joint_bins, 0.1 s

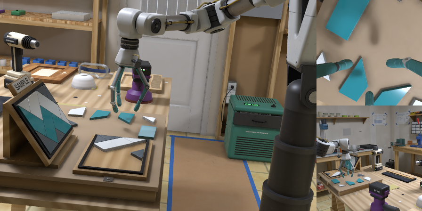R joints 43 56 -61 114 61 -90 56, 500 -293 105, 2 -2 -100, 100 -8 2, 67, tips 0 -40 199, 35 20 200, -34 20 199. Torso joints 488. Base. Camera 450 1139 534, -4 -96 -28, -100 2 9

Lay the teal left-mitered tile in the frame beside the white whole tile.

125 132 129 125 131 133 147 98 128 128 128 128 128 128 128 128 128 128 128 128 128
